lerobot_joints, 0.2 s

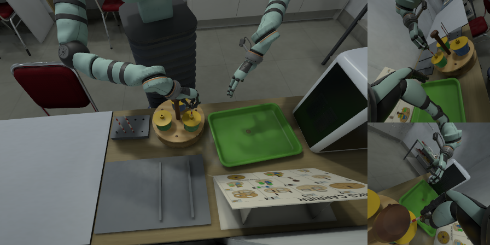R joints 41 28 -52 86 85 -61 -17, 439 -5 208, 4 8 -100, 19 98 9, 0, tips 13 32 104, 20 43 106, 5 44 105. L joints 31 59 -52 103 87 -49 -9, 412 204 203, 0 0 -100, -49 87 0, 81, tips 13 10 103, 17 -88 105, 3 -90 106. Torso joints 396. Base. Camera 829 -149 756, -51 14 -85, 33 94 -4
{"right_j1.pos": 41.1, "right_j2.pos": 27.8, "right_j3.pos": -52.1, "right_j4.pos": 86.5, "right_j5.pos": 85.0, "right_j6.pos": -61.3, "right_j7.pos": -16.5, "right_grip.pos": 0, "right_thumb_x.pos": 12.8, "right_thumb_y.pos": 32.4, "right_thumb_z.pos": 104.2, "right_index_x.pos": 20.4, "right_index_y.pos": 42.6, "right_index_z.pos": 105.7, "right_middle_x.pos": 5.3, "right_middle_y.pos": 44.2, "right_middle_z.pos": 104.7, "left_j1.pos": 31.0, "left_j2.pos": 59.0, "left_j3.pos": -52.2, "left_j4.pos": 103.0, "left_j5.pos": 87.2, "left_j6.pos": -49.4, "left_j7.pos": -9.2, "left_grip.pos": 100, "left_thumb_x.pos": 12.6, "left_thumb_y.pos": 10.1, "left_thumb_z.pos": 102.9, "left_index_x.pos": 17.5, "left_index_y.pos": -87.9, "left_index_z.pos": 104.7, "left_middle_x.pos": 3.2, "left_middle_y.pos": -89.5, "left_middle_z.pos": 105.5, "t1.pos": 395.7, "forward.pos": 0.0, "left.pos": 0.0, "turn_left.pos": 0.0}

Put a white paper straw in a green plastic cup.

{"right_j1.pos": 39.2, "right_j2.pos": 25.7, "right_j3.pos": -52.6, "right_j4.pos": 81.9, "right_j5.pos": 83.8, "right_j6.pos": -58.2, "right_j7.pos": -21.7, "right_grip.pos": 0, "right_thumb_x.pos": 13.0, "right_thumb_y.pos": 33.2, "right_thumb_z.pos": 103.5, "right_index_x.pos": 20.2, "right_index_y.pos": 41.8, "right_index_z.pos": 105.7, "right_middle_x.pos": 5.2, "right_middle_y.pos": 43.9, "right_middle_z.pos": 104.5, "left_j1.pos": 31.0, "left_j2.pos": 59.0, "left_j3.pos": -52.2, "left_j4.pos": 102.9, "left_j5.pos": 87.2, "left_j6.pos": -49.4, "left_j7.pos": -9.2, "left_grip.pos": 100, "left_thumb_x.pos": 12.7, "left_thumb_y.pos": 10.0, "left_thumb_z.pos": 102.9, "left_index_x.pos": 17.4, "left_index_y.pos": -88.9, "left_index_z.pos": 104.6, "left_middle_x.pos": 3.3, "left_middle_y.pos": -90.1, "left_middle_z.pos": 105.6, "t1.pos": 395.6, "forward.pos": 0.0, "left.pos": 0.0, "turn_left.pos": 0.0}
